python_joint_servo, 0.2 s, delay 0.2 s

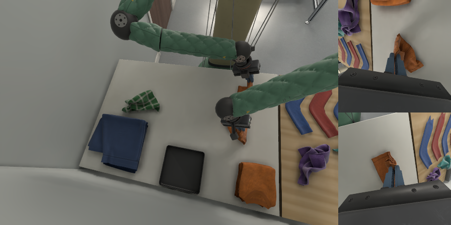R joints 67 33 -103 121 52 -51 102, 525 87 118, 5 49 -87, 8 87 49, 5. L joints 89 14 -124 85 80 -83 -110, 793 60 116, 5 49 -87, -9 -87 -49, 5. Torso joints 861. Base. Camera 1038 -136 881, -32 -19 -93, -21 97 -13
right.servo_j([1.163, 0.567, -1.798, 2.115, 0.914, -0.886, 1.780])
right.gripper.move(0.005)
left.servo_j([1.561, 0.236, -2.166, 1.489, 1.401, -1.449, -1.918])
left.gripper.move(0.005)
torso.move(0.861)
base.move(0.000, 0.000, 0.000)

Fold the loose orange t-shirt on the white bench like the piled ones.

right.servo_j([1.147, 0.629, -1.803, 2.133, 0.908, -0.831, 1.744])
right.gripper.move(0.007)
left.servo_j([1.547, 0.185, -2.165, 1.451, 1.411, -1.476, -1.906])
left.gripper.move(0.007)
torso.move(0.858)
